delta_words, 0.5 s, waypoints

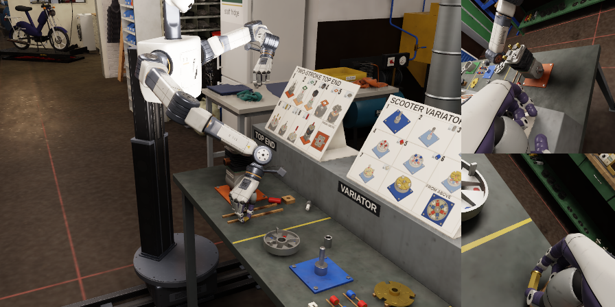R 45 768 1352, 0 100 0, -66 0 -76, 8, tips 15 30 124, 16 63 125, 6 44 66, -10 40 58, -21 40 53. L 125 466 2007, -1 100 0, 36 0 93, 15, tips 17 -26 106, 17 -68 107, 7 -43 74, -10 -40 66, -22 -40 59. Base. Camera 787, 0 36 93, 100 1 0

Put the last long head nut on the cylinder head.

R up 36 tipaway 0 close 8t501511497i501491497m500501497r499502498l500501499 L right 0 ccw 1 close 1t500500500i500500500m500500500r500500500l500500500 B500500500
